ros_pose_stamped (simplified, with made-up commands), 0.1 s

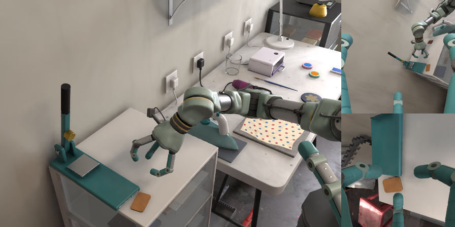R 530 -390 78, 63 4 -78, -77 -11 -63, 53, tips 0 -35 136, 30 17 136, -30 17 136. L 366 71 433, 12 -99 -7, -91 -8 -42, 142, tips 0 82 147, 71 -41 147, -71 -41 147. Camera 583 337 792, -14 -79 -59, -99 16 1
right_pose: {position: {x: 0.5296, y: -0.3900, z: 0.0782}, orientation: {x: -0.706, y: 0.626, z: -0.235, w: 0.236}}
right_gripper: {position: 0.0534}
right_thumb: {thumb_x: 0.0000, thumb_y: -0.0349, thumb_z: 0.1360}
right_index: {index_x: 0.0300, index_y: 0.0173, index_z: 0.1356}
right_middle: {middle_x: -0.0299, middle_y: 0.0175, middle_z: 0.1357}
left_pose: {position: {x: 0.3657, y: 0.0707, z: 0.4328}, orientation: {x: 0.432, y: -0.590, z: 0.596, w: 0.332}}
left_gripper: {position: 0.1421}
left_thumb: {thumb_x: 0.0000, thumb_y: 0.0820, thumb_z: 0.1466}
left_index: {index_x: 0.0711, index_y: -0.0410, index_z: 0.1465}
left_middle: {middle_x: -0.0711, middle_y: -0.0411, middle_z: 0.1465}

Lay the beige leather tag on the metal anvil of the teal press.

right_pose: {position: {x: 0.5360, y: -0.3771, z: 0.0514}, orientation: {x: -0.696, y: 0.639, z: -0.221, w: 0.240}}
right_gripper: {position: 0.0539}
right_thumb: {thumb_x: 0.0000, thumb_y: -0.0350, thumb_z: 0.1359}
right_index: {index_x: 0.0302, index_y: 0.0175, index_z: 0.1357}
right_middle: {middle_x: -0.0302, middle_y: 0.0177, middle_z: 0.1358}
left_pose: {position: {x: 0.3657, y: 0.0707, z: 0.4325}, orientation: {x: 0.432, y: -0.590, z: 0.596, w: 0.331}}
